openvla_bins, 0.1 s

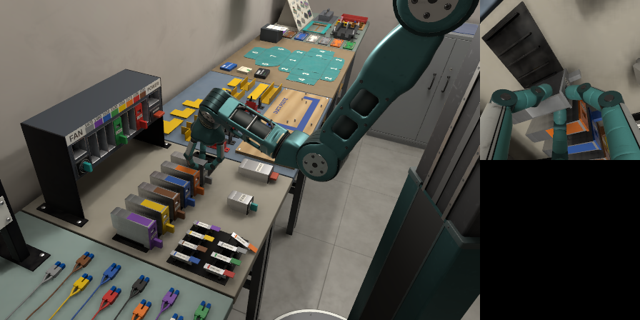R -106 8 1032, -20 77 61, 12 64 -76, 23, tips 0 -20 152, 15 8 151, -19 11 152. Base. Camera 684, 7 -81 -58

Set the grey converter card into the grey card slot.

129 122 123 128 128 128 12 128 129 127 127 128 127 129 127 127 128 128 128
